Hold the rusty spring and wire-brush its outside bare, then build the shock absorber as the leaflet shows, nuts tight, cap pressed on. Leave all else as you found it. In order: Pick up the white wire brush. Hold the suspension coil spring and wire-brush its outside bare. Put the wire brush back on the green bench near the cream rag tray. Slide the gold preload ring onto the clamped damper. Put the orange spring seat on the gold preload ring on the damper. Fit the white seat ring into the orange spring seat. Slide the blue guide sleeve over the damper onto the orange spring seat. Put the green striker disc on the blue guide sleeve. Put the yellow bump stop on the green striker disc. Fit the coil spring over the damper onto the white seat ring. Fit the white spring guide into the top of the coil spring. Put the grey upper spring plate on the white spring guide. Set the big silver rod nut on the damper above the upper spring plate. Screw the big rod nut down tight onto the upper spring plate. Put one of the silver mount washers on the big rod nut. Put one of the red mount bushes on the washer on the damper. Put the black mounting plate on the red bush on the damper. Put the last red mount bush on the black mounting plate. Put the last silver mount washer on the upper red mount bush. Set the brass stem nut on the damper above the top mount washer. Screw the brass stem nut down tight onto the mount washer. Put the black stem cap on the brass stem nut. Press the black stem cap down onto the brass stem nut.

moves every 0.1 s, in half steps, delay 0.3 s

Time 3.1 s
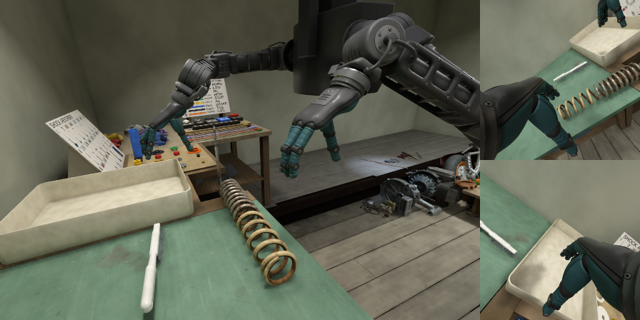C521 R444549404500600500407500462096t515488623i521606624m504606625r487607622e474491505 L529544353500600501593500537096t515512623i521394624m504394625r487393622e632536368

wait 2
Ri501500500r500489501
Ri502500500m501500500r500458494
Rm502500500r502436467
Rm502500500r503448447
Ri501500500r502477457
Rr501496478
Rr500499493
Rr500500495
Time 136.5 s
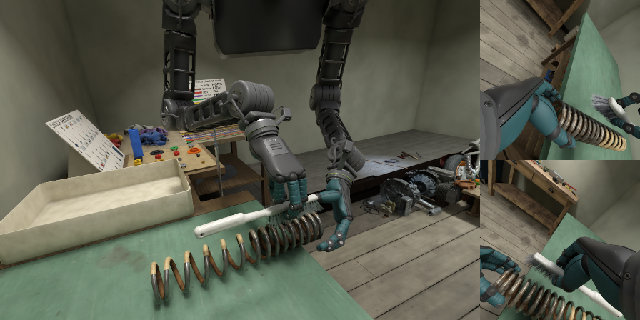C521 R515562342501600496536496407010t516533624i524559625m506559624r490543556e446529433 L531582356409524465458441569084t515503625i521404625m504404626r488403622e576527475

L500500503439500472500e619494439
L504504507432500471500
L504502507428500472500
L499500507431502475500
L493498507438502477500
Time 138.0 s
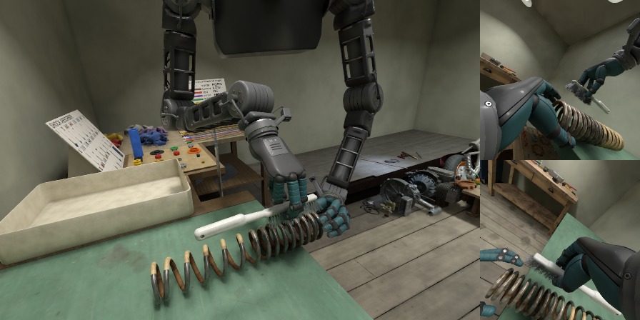C521 R515562342501600496536496407010t516533624i524559625m506559625r490543556e446529433 L531583359418512444457551574084t515503625i521404625m504404626r488403622e600528448

R510498485500496500500t502520492i498489496m500493497 Lt500489500i500512500m500511500r500512500
R507498487t502519493i498490496m500493497 L497500500t500489500i500512500m500511500r500512500
R506498494t502518493m500493497 Lt500490500i500511500m500512500r500512500
Rt502517494 Lt500490500i500505500m500511500r500506500
R500500500i498490497m500494497 L500500500504500501500t500501500i500500499m500500499r500504500
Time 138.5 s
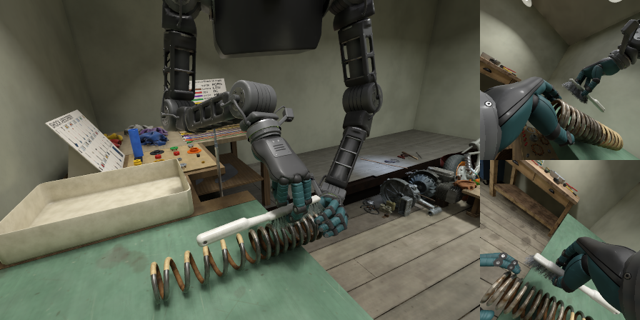C521 R517562339501600496538496408011t515533624i524559625m506560625r490543556e447529431 L530583359418512444457551574069t515496625i521413626m504411626r488411622e599528448

Rt502516494i499491497 L500500500510500504500t500494500i500502500m500500499r500501500
L503500494520500509500t500487499i500506500m500502499
L506498489530500513500t501483499i499509500m500505500r500502500
L506496486534500515500m500505499
L506496486532500513500t502483498i499512499m500507499r500503500
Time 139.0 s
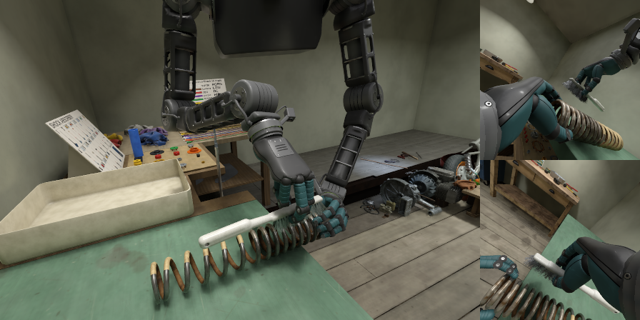C521 R517561339501600496538496408011t515533624i524559625m506560625r490543556e448529430 L530583358417513445456544578059t515491625i522417625m504415625r488418622e601528450

L504498490524498510500t502483498
L501498493514498506500
Rt502516495 Lr500503499
hold
hold
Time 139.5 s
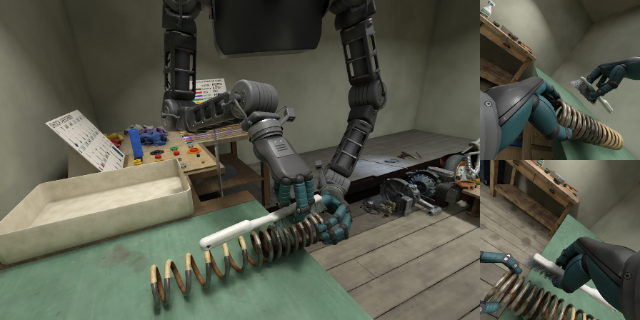C521 R517562339502600496538496408011t515533624i525559625m506560625r490543556e448529430 L531582356416518450453519586055t515489625i522419626m504418625r487419622e607527454

hold
R501506513t502520493i497490496m499492496
R503514528t504530487i496484494m499487494r500500501
R504524547500498500500t505534485i496482493m499485493
R504530552t505535483i497481492m500484492 L500500500
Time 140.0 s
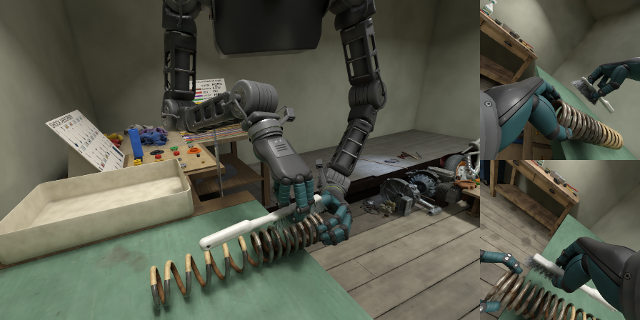C521 R517562339501600496538496408011t515533624i525559625m506560625r490543556e448529430 L531582356416518450453518586055t515489625i522419626m504418625r487420621e607527454

R501532538t505534484 L500500500501500501500
R504528518t504532485i497482492m499486493r500500499
R520516512t504529487i496485494m497487494
R537508517t504526489i496487495m498488495e511502494
R546508525t505524491i497488496m499490496e504502482
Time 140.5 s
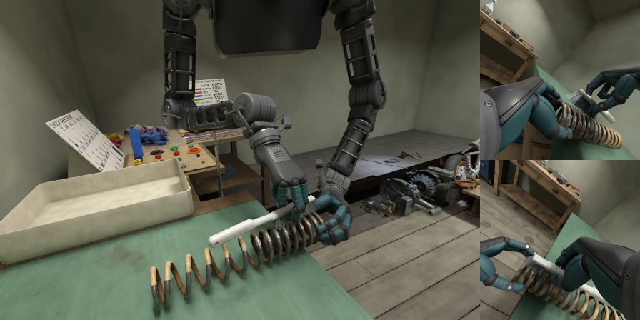C521 R518569349502600496539496408010t515534624i525558625m508559625r490543556e446529439 L531582356415518450453518586055t516489625i522419626m504418625r487420621e607527454

R539508520t505522491e500500477
R510508507t504522492e489498483
R473508493t504521493i497488496m500492497
R434508475
R408508464t503521492i497488495 Lt500483498i498511498m501504500r502503500
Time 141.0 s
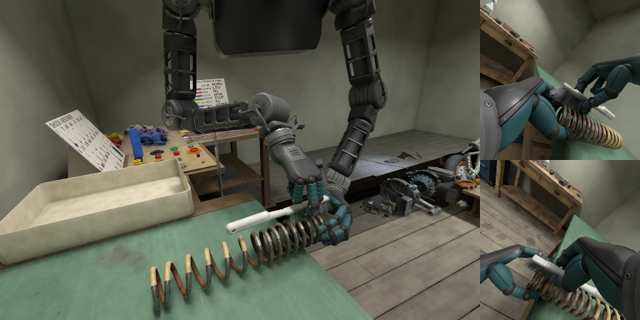C521 R526569353502600496539495408011t515533624i525559626m505559625r490543556e446529436 L531582356415518450453518586055t516489625i522419626m504418625r487420621e607527454

R399508459
R396510459t502520493
R396508459t502522492i498487495m500491497
R396508459t503525490i497485494m500490496
R397508458t503526489
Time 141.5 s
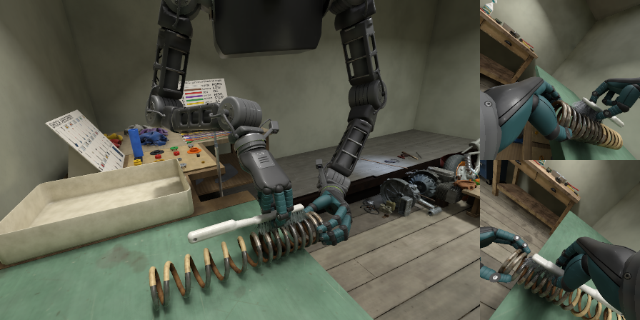C521 R505569344502600496539495408011t516533624i524559625m506559625r490543556e431525434 L531582356415518450453518586055t515489624i521419625m504418625r488420622e606527454

R397508458
R396508459
R397508461
R397508461
R400506461
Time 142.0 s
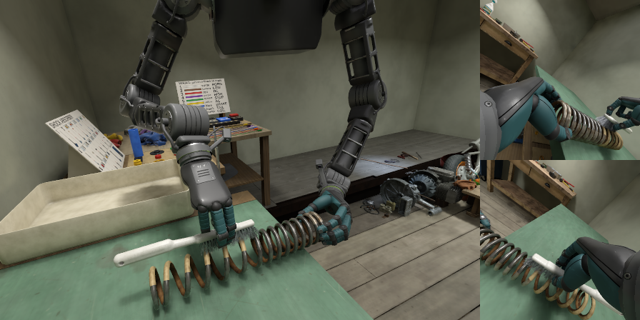C521 R479569333502600496539495408010t516533624i524559625m507559625r490543556e415516430 L531582356415518450452518586055t515489624i521419625m504418625r488420622e607527454

R418506468
R446506480t502525490
R489506497
R520506512
R539508520
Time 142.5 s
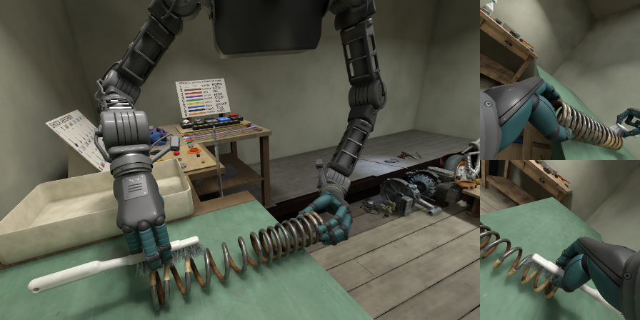C521 R457569324502600496539495408010t516533624i524559625m507559625r490543556e405507426 L531582356415518450452518586055t515489624i521419625m504418625r488420622e607527454

R538506519
R510506507t503524491i498486495
R477506494
R458506485
R461506485
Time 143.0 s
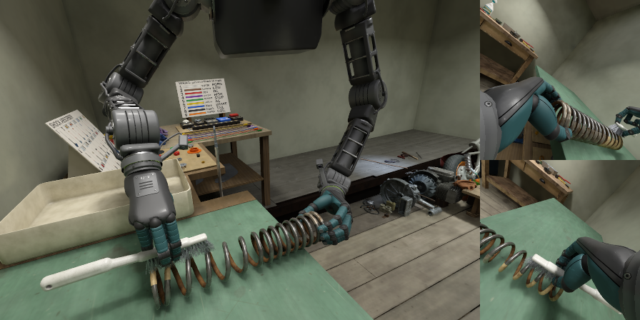C521 R463569326502600496539495408010t516533624i524559625m507559625r490543556e407509427 L531582356415518450453518586055t515489624i521419625m504418625r488420622e607527454

R490506498t502523491i497488495m499492497
R520506512
R538508519t502522492
R537506517
R510506507t503524491
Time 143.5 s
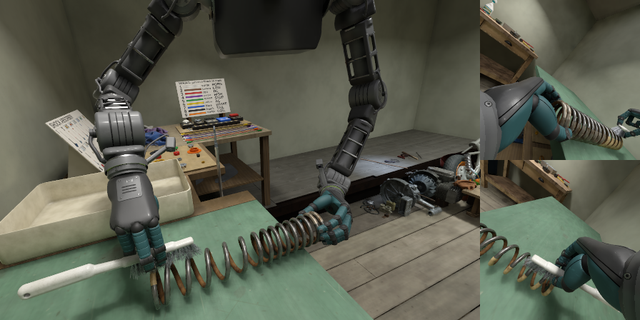C521 R458569324501600496539495408011t515533624i524558625m506559625r490543556e405507426 L531582356415518450452518586055t515489624i521419625m504418625r488420622e607527454

R477506494
R458506485
R461506485i497487495m499491496
R490506498
R525506514
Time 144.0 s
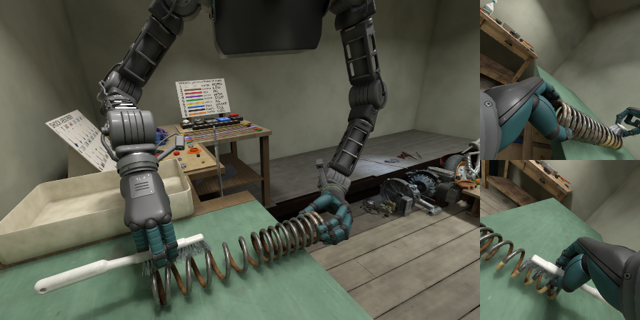C521 R459569325502600496539495408011t515533624i524558625m506559625r490543556e405508427 L531582356415518450452518586055t515489624i521419625m504418625r488420622e607527454

R563508530t504525490
R589508539
R600508545t504527489i498486494
R601508546m500491497
R601508546i498485494
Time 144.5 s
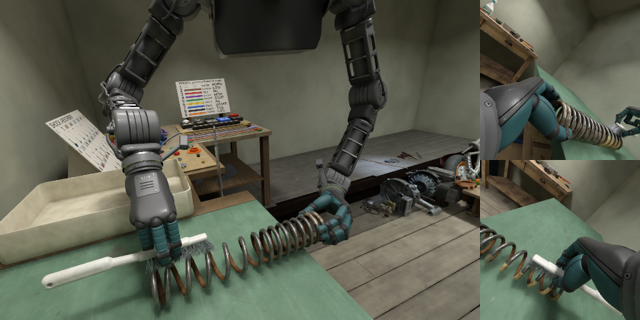C521 R468569328501600496539495408010t515533624i523559625m505559624r490543556e409511428 L531582356415518450452518586055t515489624i521419625m504418625r488420622e607526454

R601508546t504528488
R601508546m500490496
R601508546
R600508545t504527489
R601508546
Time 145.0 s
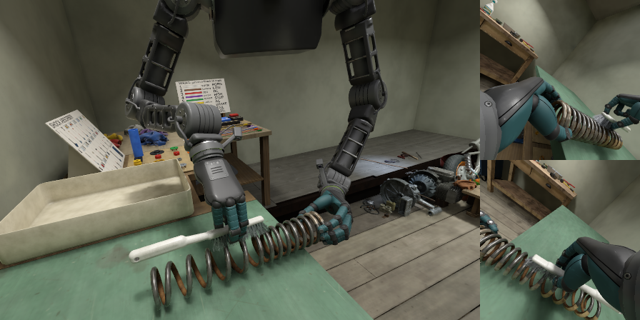C521 R495569339501600496539495408010t515533624i523559625m506559625r490543556e425522432 L531582356415518450452518586055t515489624i521419625m504418625r488420622e607526454

R601508546e565522509
R596508543t504525490i498486495m499491496
R575508536
R551508526
R507508507
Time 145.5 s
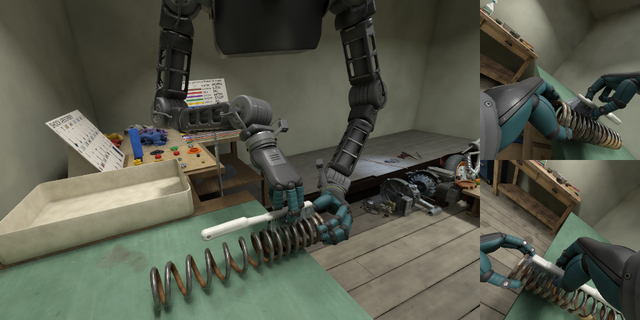C521 R521569350501600496539495408010t515533624i524559625m506559625r490543556e442528435 L531582356415518450452518586055t515489624i521419625m504418625r488420622e607527454

R472508491t504524491i497487495m500491497
R452508483t503523491m500492497
R452506483
R465494487i498487495
R480482488
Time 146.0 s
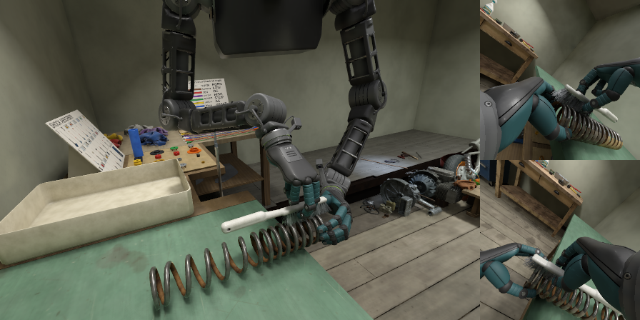C521 R522569351502600496539496408011t516533624i523559625m506559625r490543556e443528435 L531582356415518450452518586055t515489624i521419625m504418625r488420622e607527454

R490470470
R495464452 Lt502483498i499510499r500503499
R498470452
R499482465
R499494482
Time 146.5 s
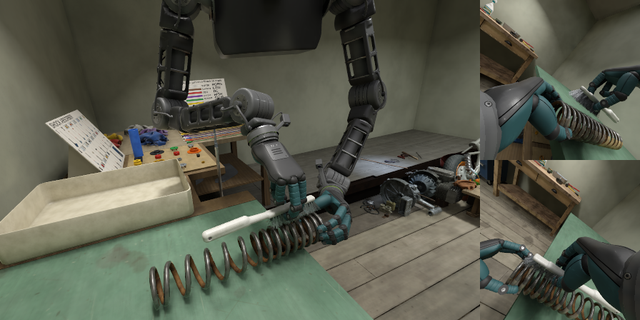C521 R517564344502600496539496408011t515533624i524559625m506559625r490543556e441527430 L531582356415518450452518586055t515489624i521419625m504418625r488420622e607527454

R500498494
hold
hold
R504500490 L501500499504500501500
R507498482 L501500496511500503500t500483498i499511499
R509498477t503522492 L504500490523500509500
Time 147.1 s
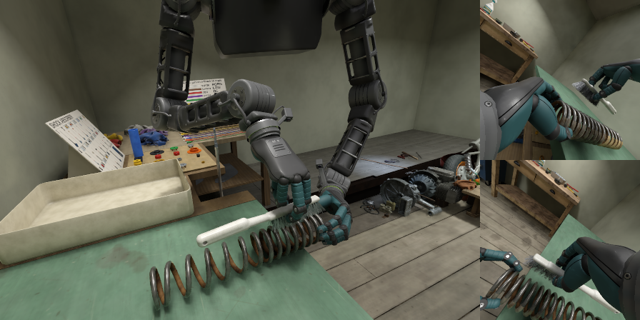C521 R516562339502600497539496408011t515533624i524559625m506559625r490543556e442527426 L531582356415518450452518586055t516489624i521419625m504418625r488420621e607527454

R509498480 L504500487531500512500
R506500489500498500500 L507500485538498516500
R501500496 L506498483542498517500
L504498484541500516500t498483498
L503498486534502515500
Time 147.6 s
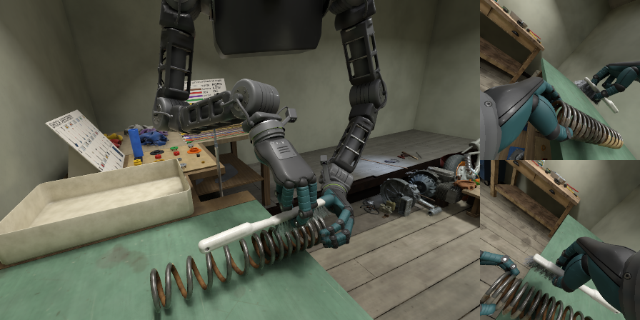C521 R518561335502600497539496408011t515533624i524559625m506559625r490543556e444527422 L532582354414521453452498588055t517489624i521419625m504418625r488420621e608526458

L502498490524500510500
L501500496516500504500e433506529
L501502499508500503500
Lt503483498i499510499r500504499
hold
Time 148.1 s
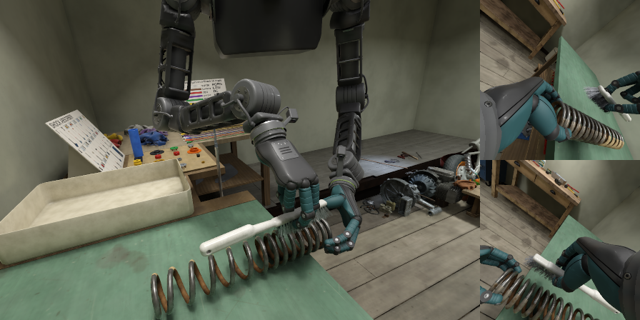C521 R518561335502600497540496408011t515533624i524559625m506559625r490543556e444527422 L533582350411523460454465582055t513489624i521419625m504418625r487418621e592529468

hold
R501500496 L500500497504500501500
R504500490 L501500496508500503500
R506500489500502500500 L501500493518500507500e470502501
R504502490 L504502490527500510500e473502493
